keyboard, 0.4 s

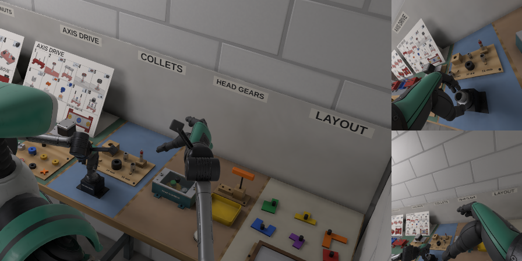R 19 665 941, -57 52 63, 59 -27 76, 96, tips 15 -12 123, 21 106 124, 4 106 125, -13 107 122, -28 104 102. L -258 1060 1236, -1 100 1, 1 1 -100, 36, tips 15 -21 124, 23 -72 125, 7 -73 125, -10 -40 63, -21 -39 58. Base. Camera 1148, 6 57 82, 99 -10 0

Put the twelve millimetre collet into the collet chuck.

L> a1 r20 w7 i3 l1 ring 0 0 1
